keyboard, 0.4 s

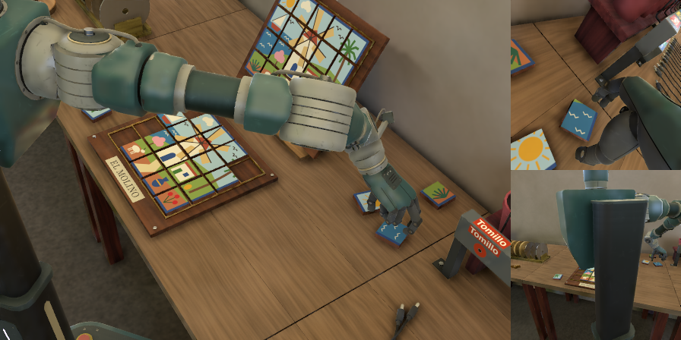R 288 972 833, -1 100 2, 79 2 -61, 72, tips 15 3 124, 24 90 126, 6 90 126, -10 40 66, -22 39 59. Base. Camera 1848, 0 71 71, 100 -1 0

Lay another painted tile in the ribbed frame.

> d10 f7 s5
